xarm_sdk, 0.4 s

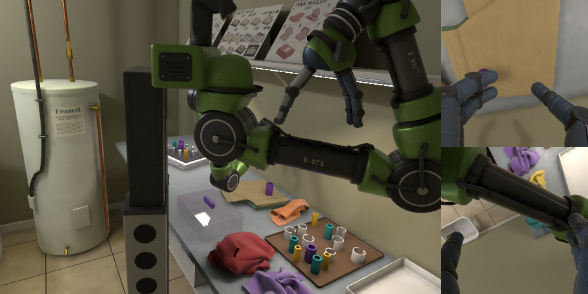R 232 -342 1480, 0 0 -100, 100 0 0, 126, tips 0 -75 146, 12 74 147, -12 74 147. L 396 554 1022, 0 0 -100, -5 100 0, 41, tips 0 30 145, 12 -29 146, -12 -28 146. Base. Camera -27 -843 1590, 14 94 -32, 99 -14 5
right.set_servo_cartesian([232.4, -342.2, 1480.0, -179.8, 0.1, 90.0])
right.set_gripper_position(850)
right.move_thumb(0.0, -74.8, 145.6)
right.move_index(11.5, 73.6, 146.7)
right.move_middle(-11.5, 73.6, 146.7)
left.set_servo_cartesian([395.6, 553.8, 1021.6, -180.0, 0.1, -177.0])
left.set_gripper_position(278)
left.move_thumb(0.0, 29.8, 145.3)
left.move_index(11.5, -28.6, 146.3)
left.move_middle(-11.5, -28.5, 146.5)
base.move(0.0, 0.0, 0.0)

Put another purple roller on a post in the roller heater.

right.set_servo_cartesian([233.0, -343.0, 1479.7, -179.9, 0.0, 90.0])
left.set_servo_cartesian([444.7, 490.7, 983.0, -180.1, -0.1, -173.4])
left.set_gripper_position(306)
left.move_thumb(0.0, 31.5, 145.2)
left.move_index(11.5, -30.6, 146.3)
left.move_middle(-11.5, -30.5, 146.4)
base.move(-0.1, 0.1, 0.0)
